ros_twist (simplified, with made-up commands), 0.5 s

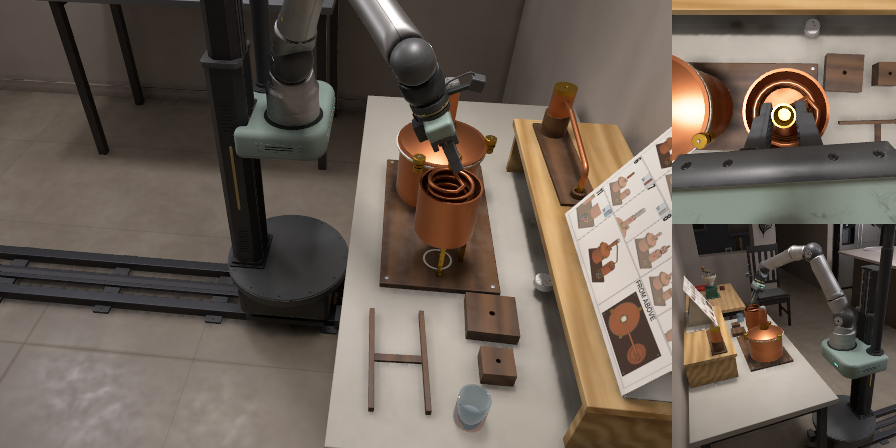R 430 -452 981, 45 3 -89, 9 -100 1, 23. Base. Camera 282 -1342 1596, -7 74 -67, 100 10 1

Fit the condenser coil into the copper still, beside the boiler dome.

twist: {linear: {x: 0.000, y: -0.001, z: -0.055}, angular: {x: 0.00, y: 0.00, z: 0.00}}
gripper: {position: 0.001}
cmd_vel: {linear: {x: 0.000, y: 0.000}, angular: {z: 0.000}}
